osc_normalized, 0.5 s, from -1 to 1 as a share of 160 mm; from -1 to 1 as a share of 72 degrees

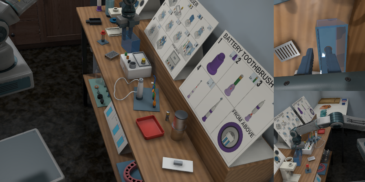R 710 -4 885, 0 -1 -100, 100 -6 0, 23. Base. Camera -163 -1330 1811, 46 63 -63, 84 -54 8

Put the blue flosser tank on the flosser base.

[-0.001, 0.000, -0.052, 0.000, 0.000, 0.000, 0.60, 0.000, 0.000, 0.000]
